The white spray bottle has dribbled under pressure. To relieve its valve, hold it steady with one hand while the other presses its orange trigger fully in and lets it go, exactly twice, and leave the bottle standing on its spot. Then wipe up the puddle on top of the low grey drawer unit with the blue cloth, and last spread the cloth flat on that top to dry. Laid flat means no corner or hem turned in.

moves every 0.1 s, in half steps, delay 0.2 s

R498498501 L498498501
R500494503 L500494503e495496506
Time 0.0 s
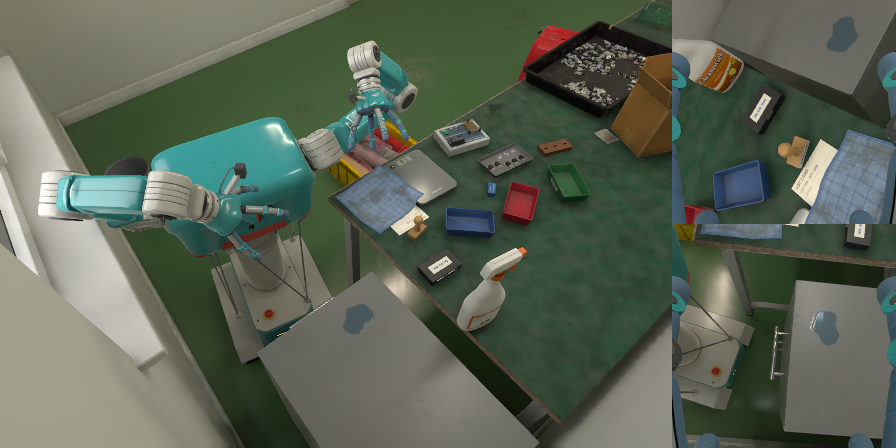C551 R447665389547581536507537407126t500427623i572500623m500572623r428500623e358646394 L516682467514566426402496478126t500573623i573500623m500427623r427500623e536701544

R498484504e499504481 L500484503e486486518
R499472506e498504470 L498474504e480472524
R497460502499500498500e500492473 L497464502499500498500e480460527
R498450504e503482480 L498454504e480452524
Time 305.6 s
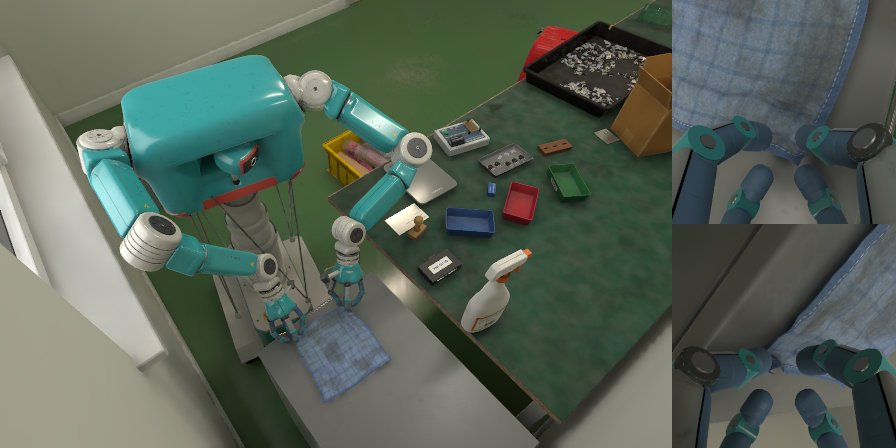C551 R455766371529583452543444429028t500479623i521500623m500521623r480500623e394668382 L493763395496585447400494498024t500519623i519500623m500481623r482500623e540703478

R497496490522504524500t500496500i504500500m500504500e515484511 L518452519
R499496488523504525500t500495500i506500500m500506500r495500500 L530446521501498502500
R499496488522506524500r496500500 L537442520502498503500
R497498492520506520500i503500500m500503500 L542442521502500503500e529436531
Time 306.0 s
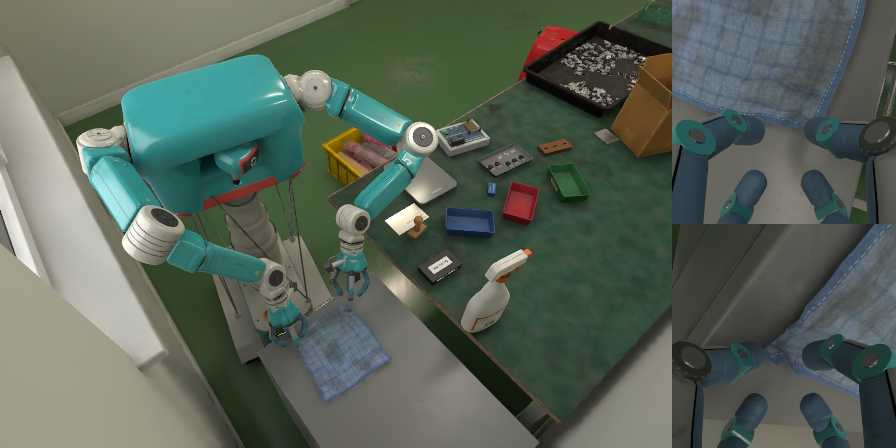C551 R455766368515592464548462421037t500475623i525500623m500525623r475500623e397665383 L497754399495585448400493498038t500526623i526500623m500474623r475500623e545695482

R497502495517504517500 L546442524502500503500e526436536
R495504496513502511500 L548440522503498505500
R493504500506500505500 L548440522
R490502503 L544446520502500503500
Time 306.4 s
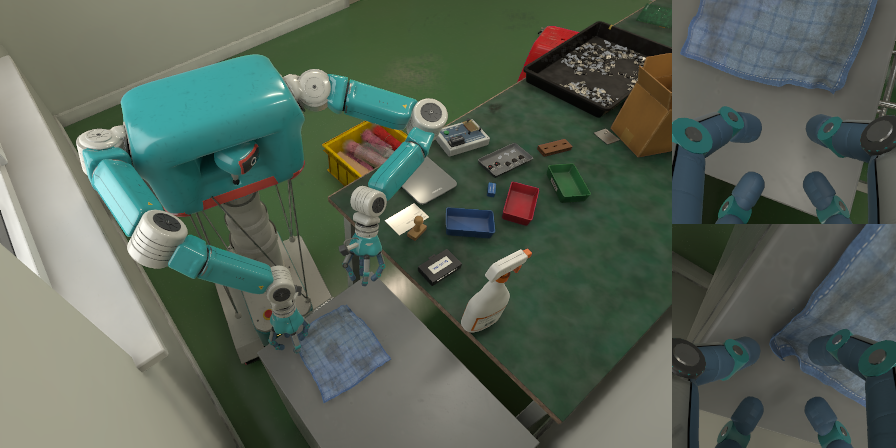C551 R454767367502597476549478416042t500472623i528500623m500528623r472500623e396670384 L507742403493586449401489497039t500526623i527500623m500473623r474500623e551682490

R486502505 L536454516502500503500
R483500504500500500500 L525466511
R482498503 L516478508
R482498503 L506488505
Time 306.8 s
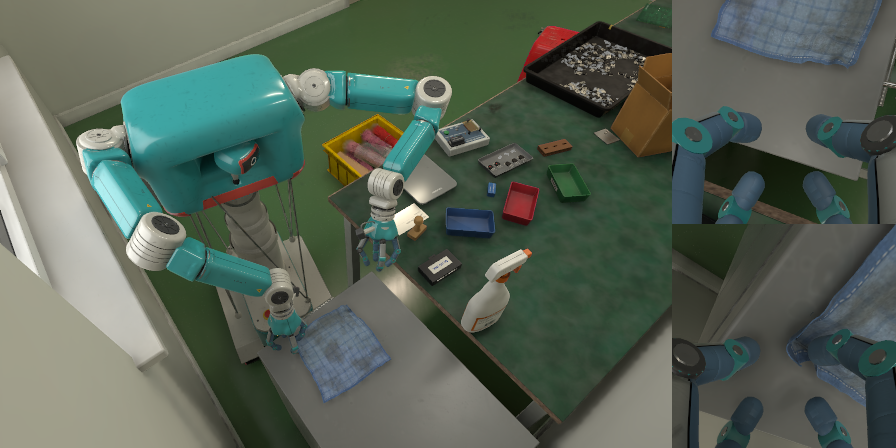C551 R451768367501597477549480415042t500472623i528500623m500528623r472500623e395670383 L516731407491586451401487496039t500526623i527500623m500473623r474500623e553673497

R481498504
R481496504
R481496504
R481496504
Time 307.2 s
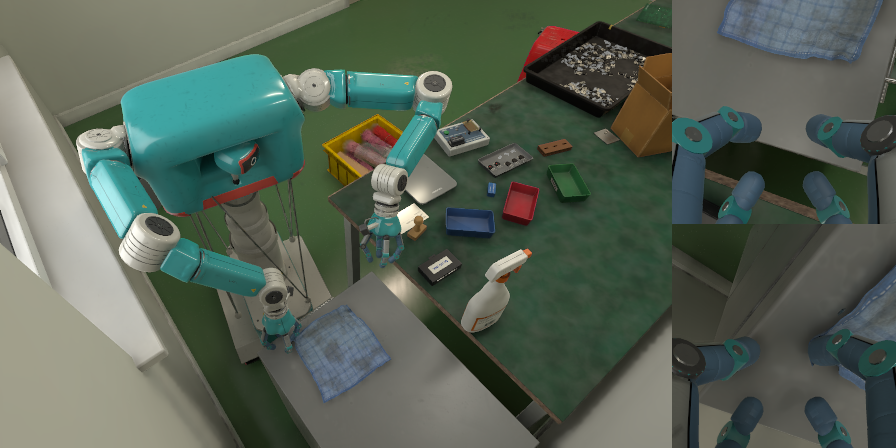C551 R447768368501597477549480415042t500472623i528500623m500528623r472500623e393668381 L516731407491586451401487496039t500526623i527500623m500473623r474500623e553671498

R481498504e495486496
R483498504
R486498505
R490496503
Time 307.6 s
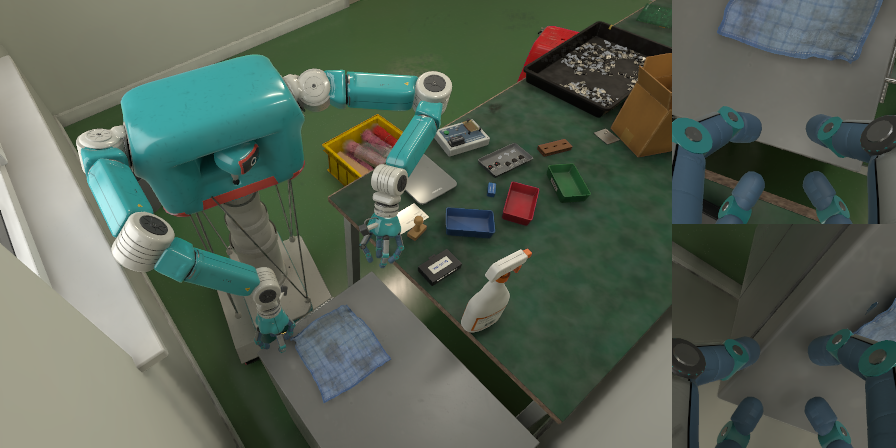C551 R443768369501597477549480415042t500472623i528500623m500528623r472500623e391666380 L516731407491586451401487496039t500526623i527500623m500473623r474500623e553672498

hold
hold
R498498501
hold
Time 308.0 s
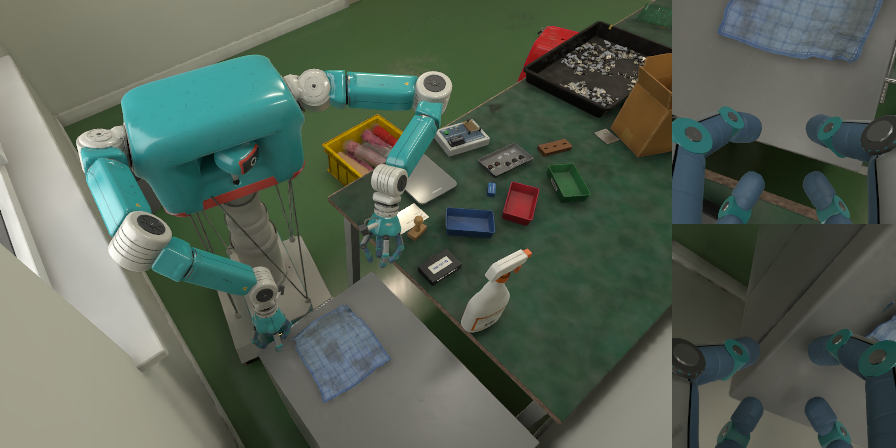C551 R442768369501597477549480416042t500472623i528500623m500528623r472500623e391665379 L516731407491586451401488496039t500526623i527500623m500473623r474500623e553672498

hold
R498492501
R500488500
R504484499
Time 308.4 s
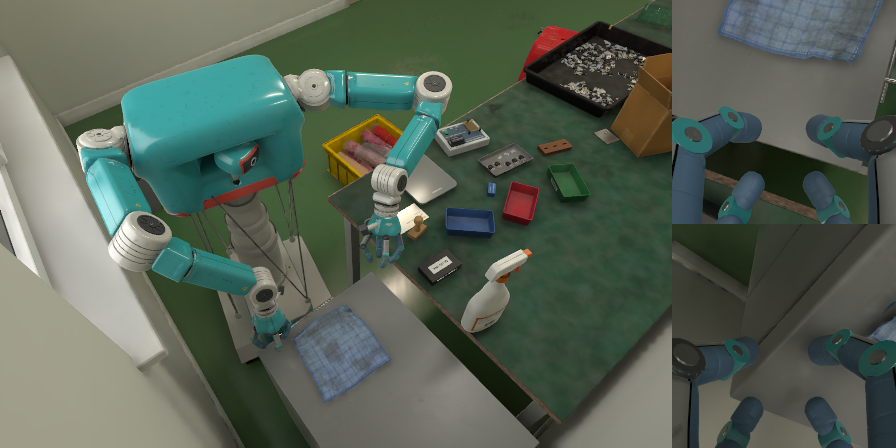C551 R442768369501597477549480415042t500472623i528500623m500528623r472500623e390665379 L516731407491586451401488496039t500526623i527500623m500473623r474500623e553672498

R507480500501500502500
R512480496502500503500
R517484493505502504500
R525490490506502505500
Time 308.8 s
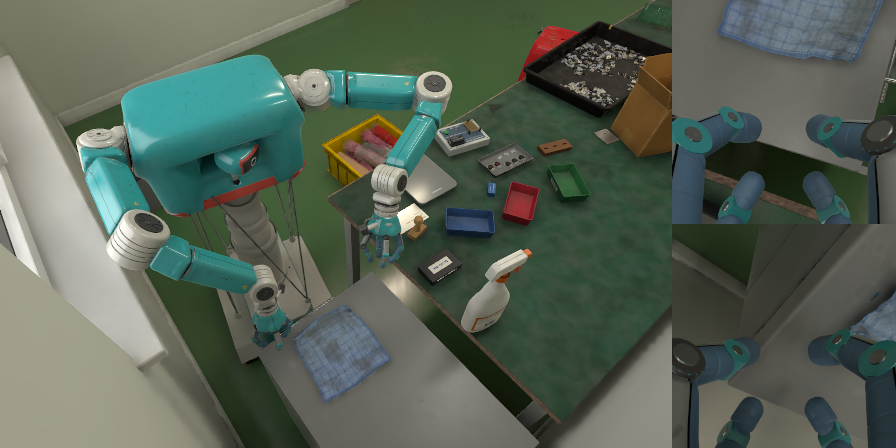C551 R443765368500598478549481415042t500472623i528500623m500528623r472500623e391663379 L516731408491586451401488496039t500526623i527500623m500473623r474500623e553672498

R528496487509502509500
R529500489510502507500
R525502490509500506500
R519504492506500505500
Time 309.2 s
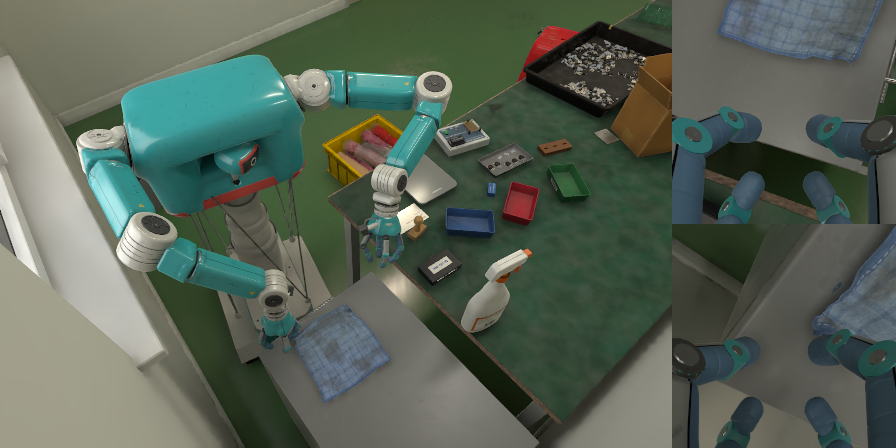C551 R449764366494599485549489413042t500472623i528500623m500528623r472500623e394669381 L516731407491586451401488496039t500526623i527500623m500473623r474500623e553672498

R512508496505500504500
R503512500
R497514502
R494510502
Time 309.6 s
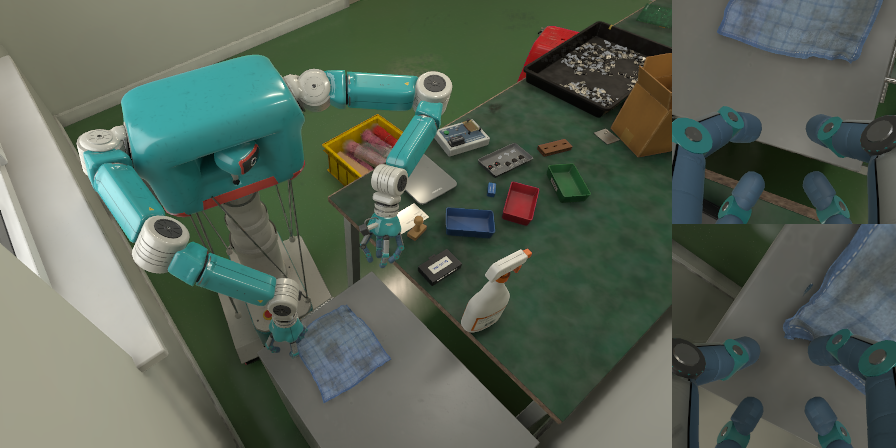C551 R452766365491599489549495413042t500472623i528500623m500528623r472500623e396675384 L516731407491586451401488496039t500526623i527500623m500473623r474500623e553672498

R492506506
R492504506
R493502505
R493500505
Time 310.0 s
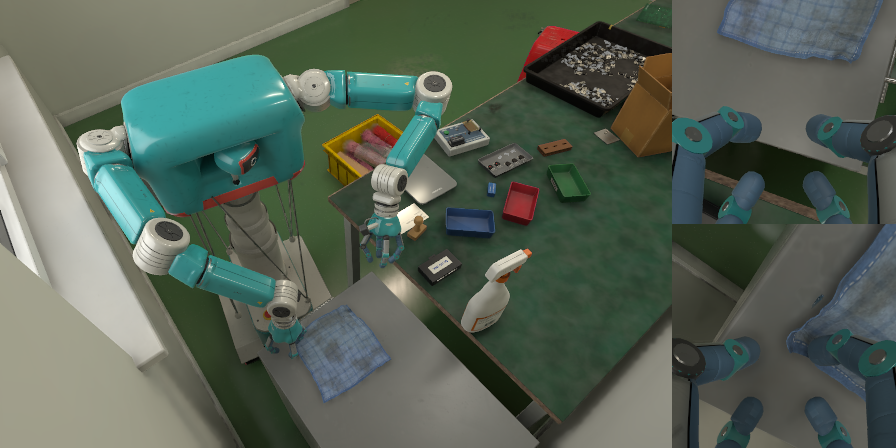C551 R450769365492599489549494413042t500472623i528500623m500528623r472500623e396676384 L516731407491586451401488496039t500526623i527500623m500473623r474500623e553672498

R495498503
hold
hold
hold
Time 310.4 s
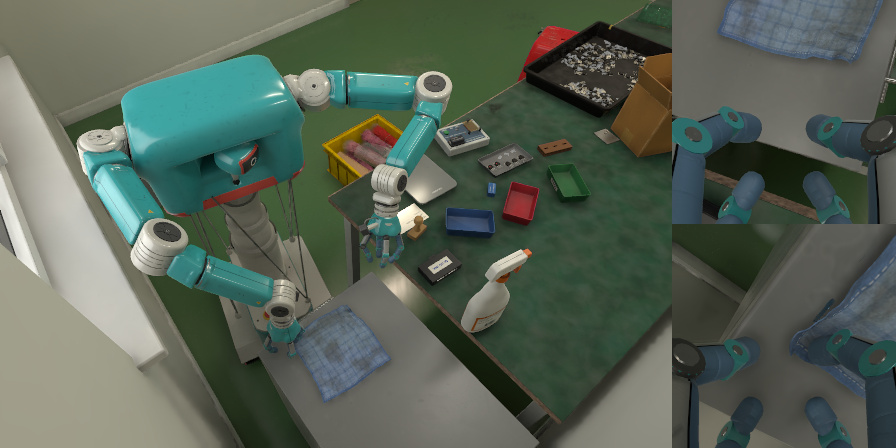C551 R450769366492599489549494413042t500472623i528500623m500528623r472500623e395676383 L516731407491586451401488496039t500526623i527500623m500473623r474500623e553672498

hold
hold
hold
R498498501
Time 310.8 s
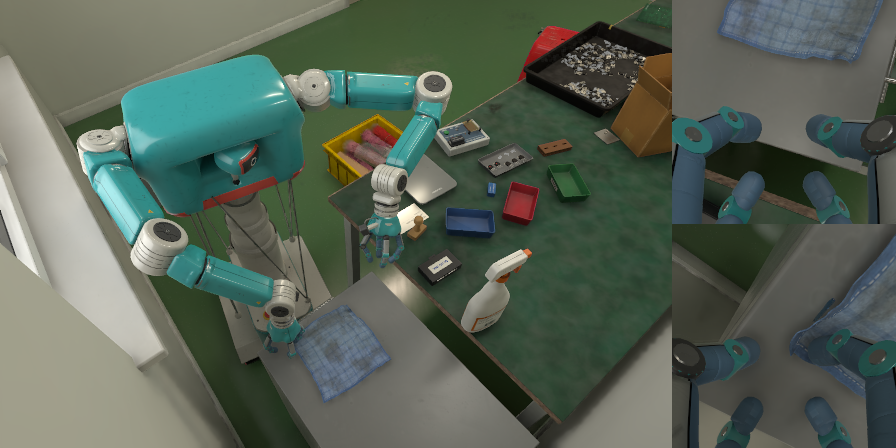C551 R450769366492599489549494413042t500472623i528500623m500528623r472500623e395676383 L516731407491586451401488496039t500526623i527500623m500473623r474500623e553672498

R498500501
hold
R497500502
R495500503
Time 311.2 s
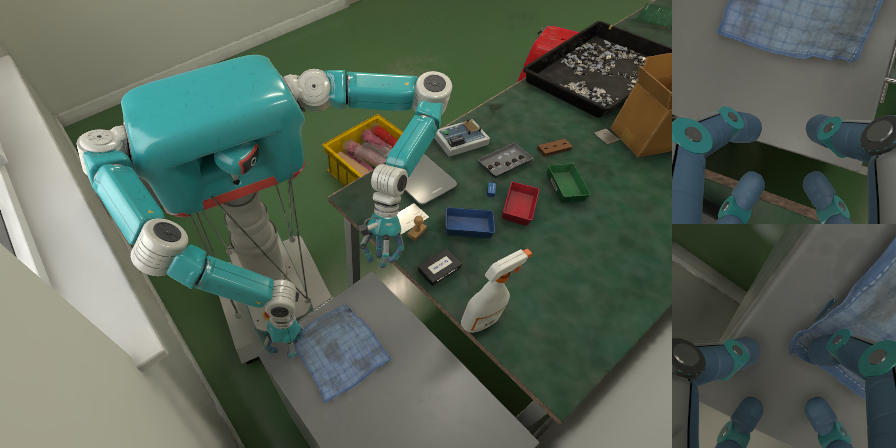C551 R450769366492599489549494413042t500472623i528500623m500528623r472500623e395676383 L516731407491586451401488496039t500526623i527500623m500473623r474500623e553672498

R495500503
R495500503
R493502505
R493500505
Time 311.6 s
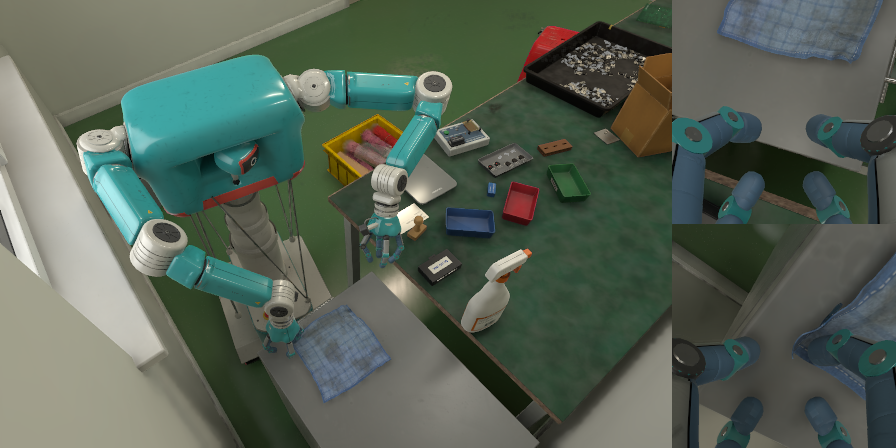C551 R449770366492599489549494413042t500472623i527500623m500528623r472500623e395676383 L516731407491586451401488496039t500526623i527500623m500473623r474500623e553672498

R491500504i501500501
R489500505
R490500507i502500501
R490500507
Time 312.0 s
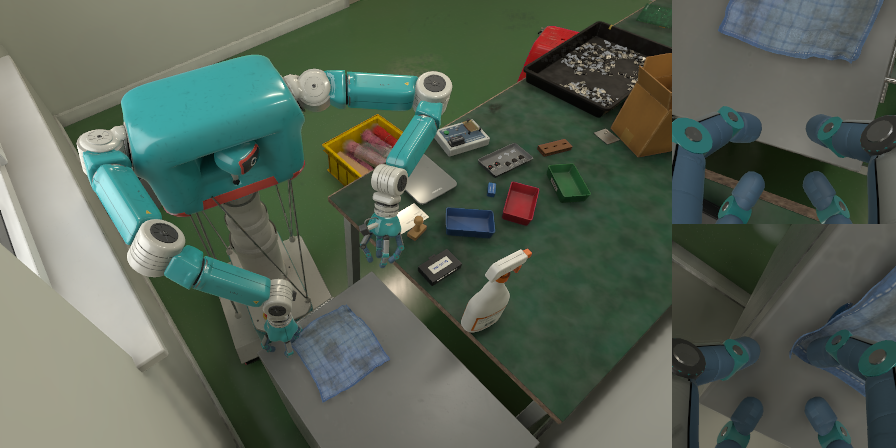C551 R447770367492599489549494413042t500472623i527500622m500528623r472500623e393675382 L516731408491586451401488496039t500526623i527500623m500473623r474500623e553672498

R490500507
R490500507i502500502
R490500507i503500502
R490500507
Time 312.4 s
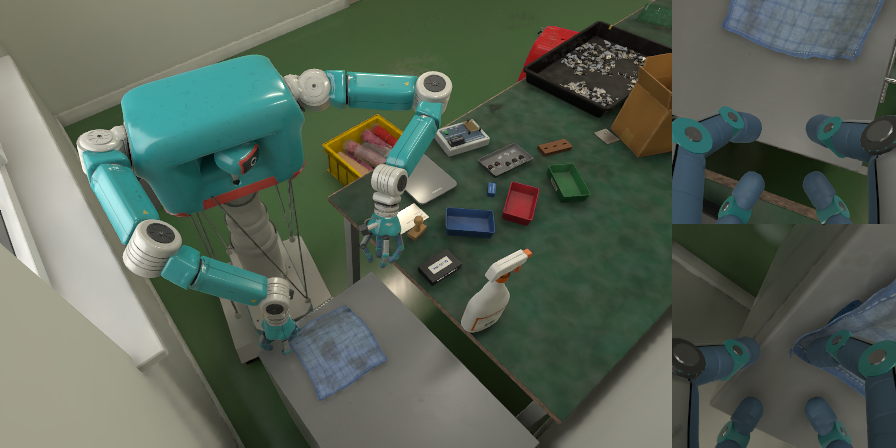C551 R446770368492599489549494413042t500472623i527500623m500528623r472500623e392674381 L516731408491586451401488496039t500526623i527500623m500473623r474500623e553672498

R492500506
R493502505
R493502505
hold
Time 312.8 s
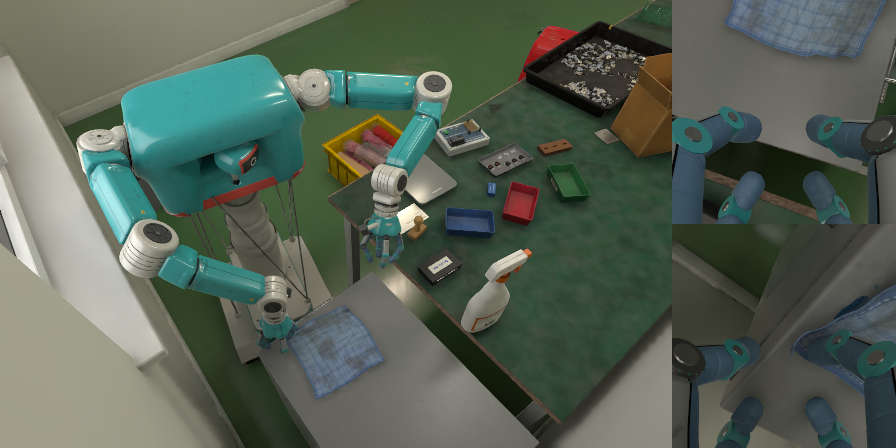C551 R444770369492599489549494413042t500472623i527500623m500528623r472500623e391673380 L516731408491586451401488496039t500526623i527500623m500473623r474500623e553672498

hold
Ri503500501
hold
hold
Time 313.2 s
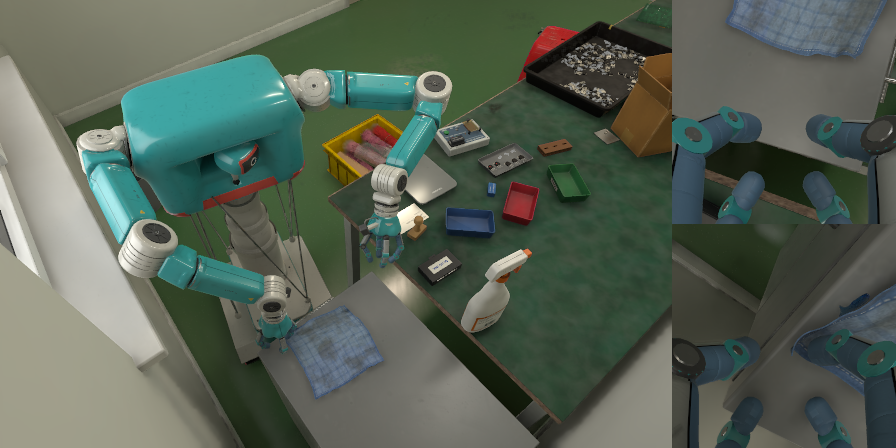C551 R444770369492599489549494413042t500472623i528500623m500528623r472500623e391673380 L516731408491586451401488496039t500526623i527500623m500473623r474500623e553672498

hold
hold
hold
hold
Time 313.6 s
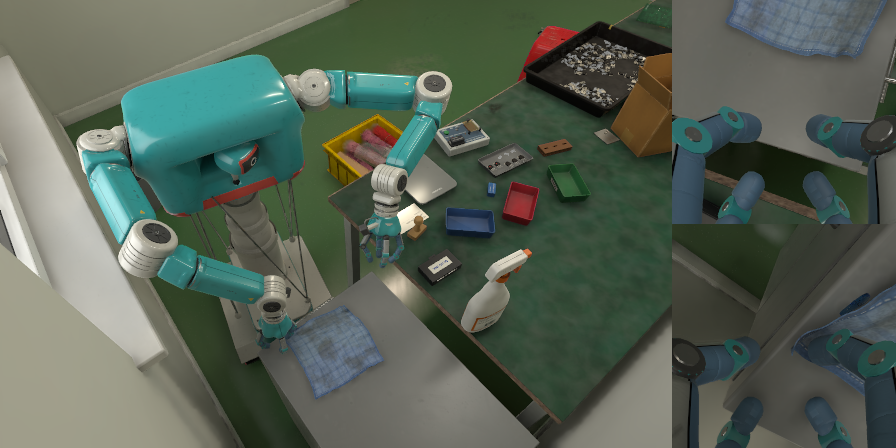C551 R444770369492599489549494413042t500472623i528500623m500528623r472500623e391673380 L516731408491586451401488496039t500526623i527500623m500473623r474500623e553672498

hold
hold
hold
hold
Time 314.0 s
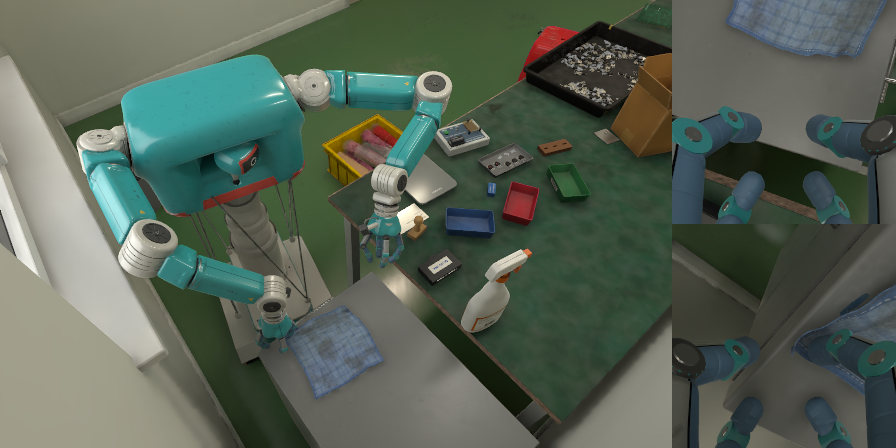C551 R444770369492599489549494413042t500472623i528500623m500528623r472500623e391673380 L516731408491586451401488496039t500526623i527500623m500473623r474500623e553672498

hold
hold
Ri503500500
hold
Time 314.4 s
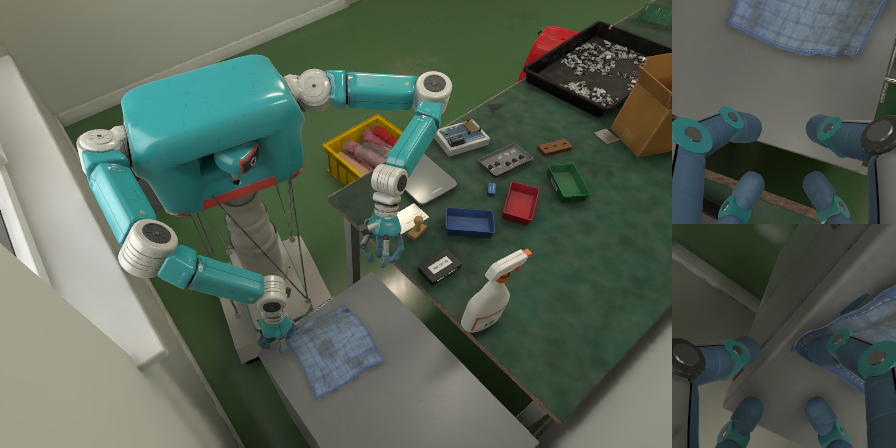C551 R444770369492599489549494413042t500472623i528500623m500528623r472500623e391673380 L516731408491586451401488496039t500526623i527500623m500473623r474500623e553672498

hold
hold
Ri502500501
R500498503
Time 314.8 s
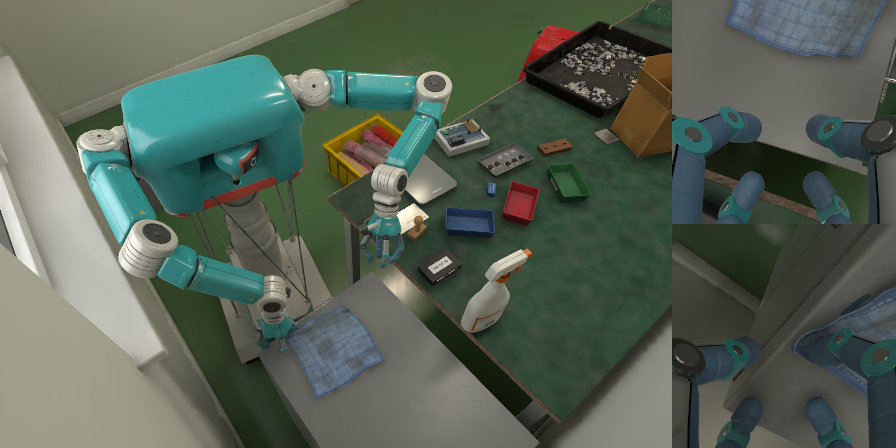C551 R444770369492599489549494413042t500472623i528500622m500528623r472500623e391673380 L516731408491586451401488496039t500526623i527500623m500473623r474500623e553672498

R500496503i502500502
R498492501
R498488501
R497482500i499500500
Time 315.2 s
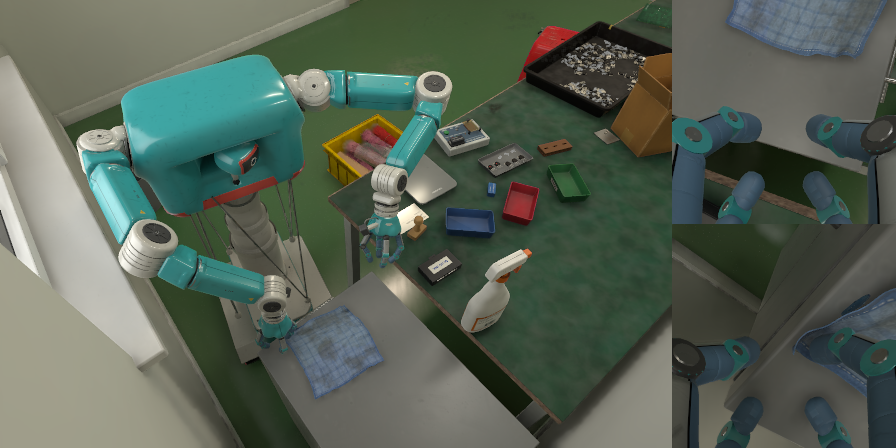C551 R444770369492599489549494413042t500472623i530500624m500528623r472500623e391672380 L516731407491586451401488496039t500526623i527500623m500473623r474500623e553672498

R497476500i498500499
R497476500
R497478500i498500499
R497480500
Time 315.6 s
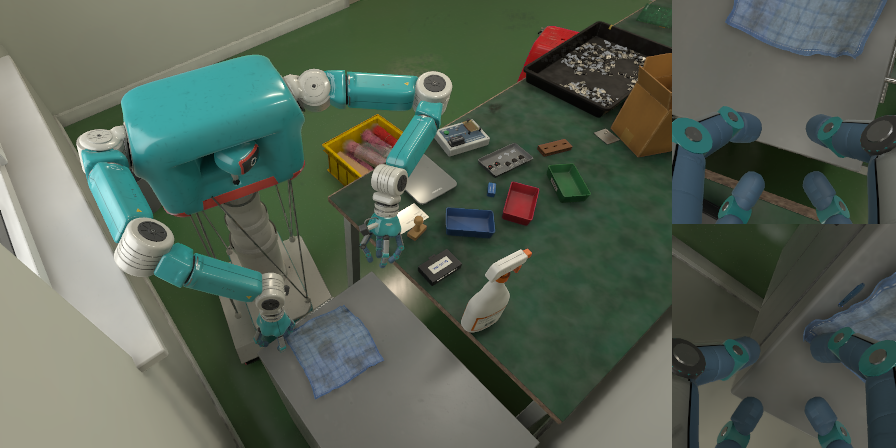C551 R443766369492599489549494413042t500472623i529500624m500528623r472500623e390669379 L516731407491586451401488496039t500526623i527500623m500473623r474500623e553672498

R497486500
R500490500
hold
hold
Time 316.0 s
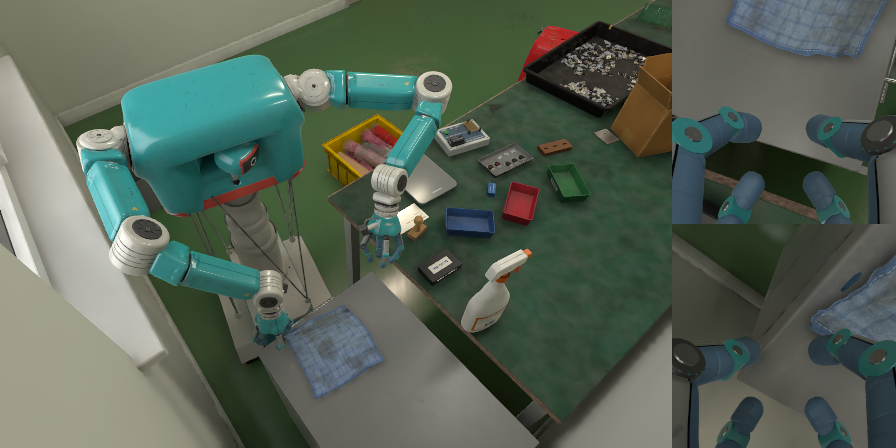C551 R443763369492599489549494413042t500472623i528500623m500528623r472500623e389667378 L516731407491586451401488496039t500526623i527500623m500473623r474500623e553672498

R500490500
R503480500
R507464500497500500500
R510450500
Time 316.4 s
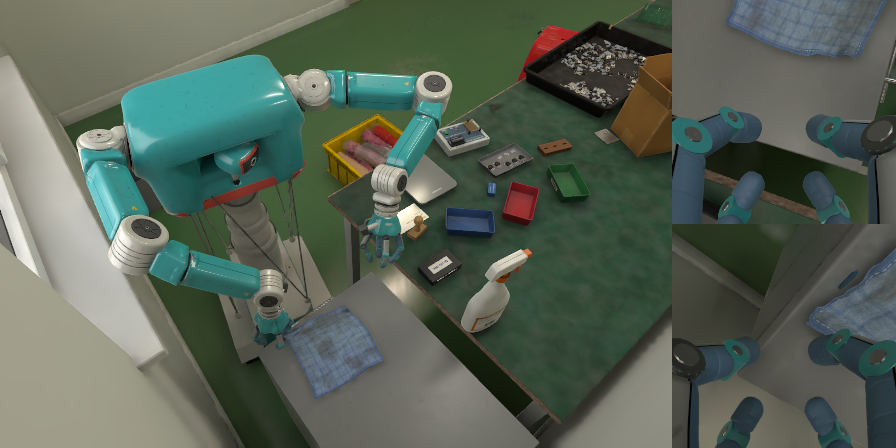C551 R443761369492599489549494413042t500472623i528500623m500528623r472500623e389666378 L516731407491586451401488496039t500526623i527500623m500473623r474500623e553672498

R518436497493500497500e503454505
R527428493487500495500e511444512
R534424493480498492500
R539426492477496492500
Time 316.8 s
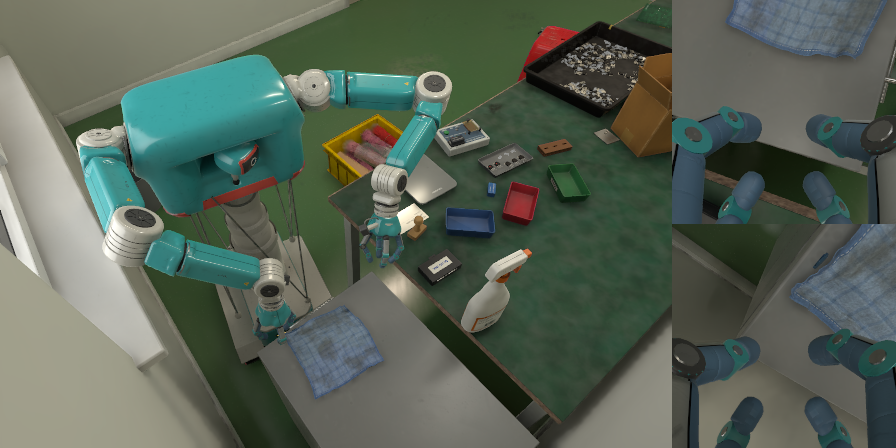C551 R448748367494598483549488414042t500472623i528500623m500528623r472500623e390656380 L516731407491586451401488496039t500526623i527500623m500473623r474500623e553672498

R537432490477496492500
R531442492480498492500
R523458494487498495500
R515472497490498497500
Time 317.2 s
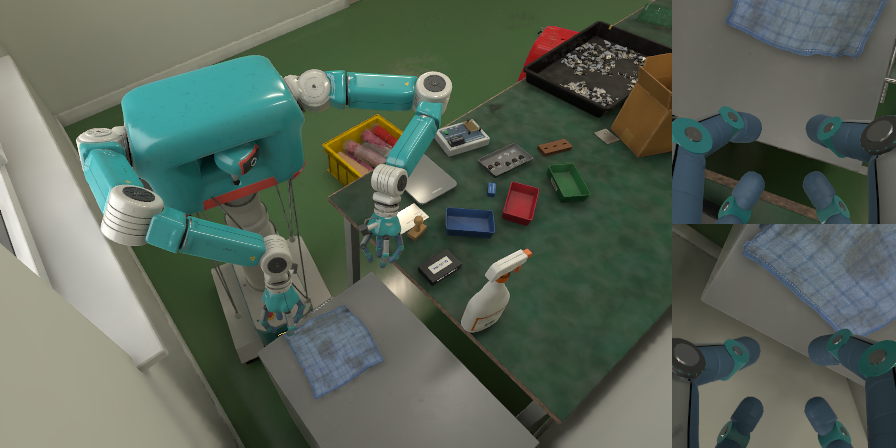C551 R456733365500594467550471418042t500472623i528500623m500528623r472500623e393647384 L516731408491586451401488496039t500526623i527500623m500473623r474500623e553672498

hold
R501494502
hold
hold
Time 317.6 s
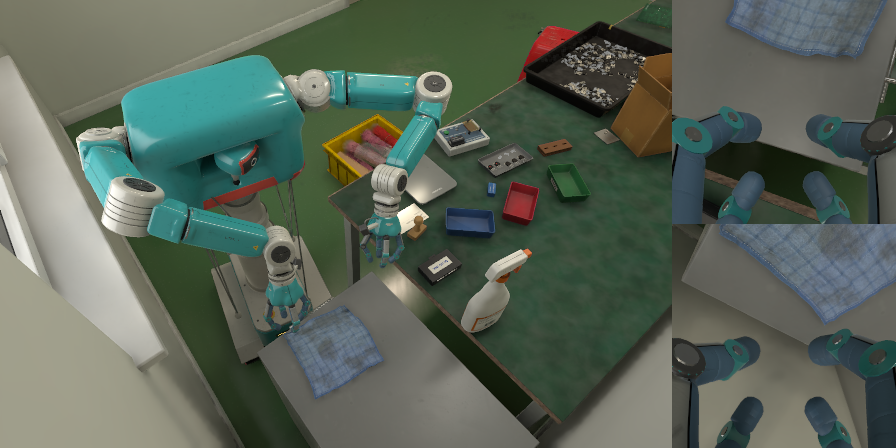C551 R458730364502593463550467420042t500472623i528500623m500528623r472500623e394645385 L516731408491586451401488496039t500526623i527500623m500473623r474500623e553672498

hold
hold
hold
hold
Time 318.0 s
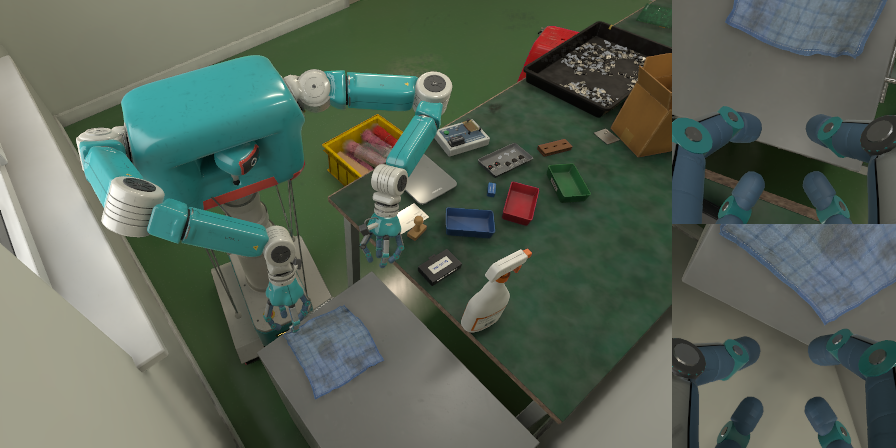C551 R458730364502593463550467420042t500472623i528500623m500528623r472500623e394645385 L516731407491586451401488496039t500526623i527500623m500473623r474500623e553672498

hold
hold
hold
hold
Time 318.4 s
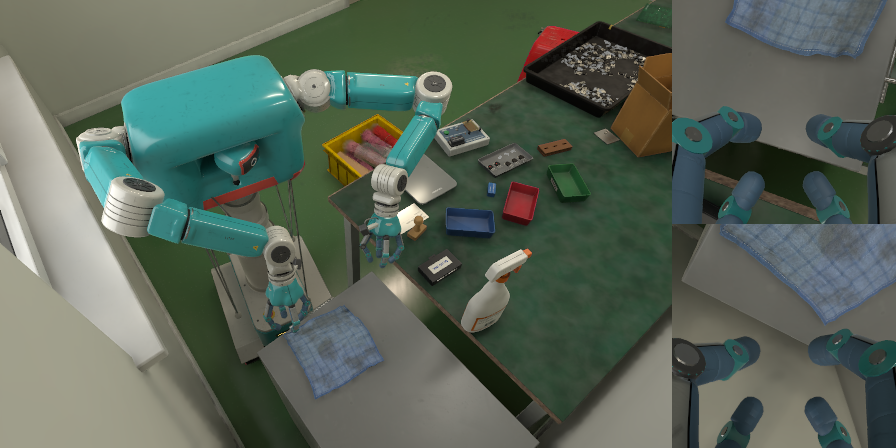C551 R458730364502593463550467420042t500472623i528500623m500528623r472500623e394645385 L516731407491586451401488496039t500526623i527500623m500473623r474500623e553672498

hold
hold
hold
hold
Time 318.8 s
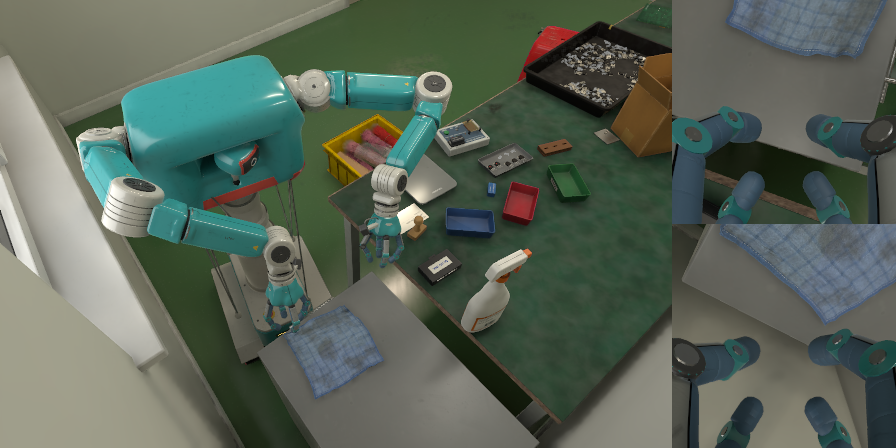C551 R458730364502593463550467420042t500472623i528500623m500528623r472500623e394645385 L516731407491586451401488496039t500526623i527500623m500473623r474500623e553672498

hold
hold
hold
hold
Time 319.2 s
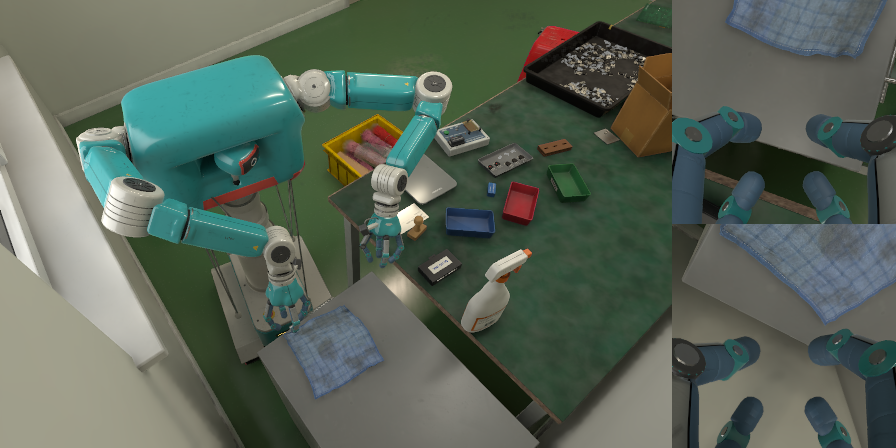C551 R458730364502593463550467420042t500472623i528500623m500528623r472500623e394645385 L516731407491586451401488496039t500526623i527500623m500473623r474500623e553672498

done
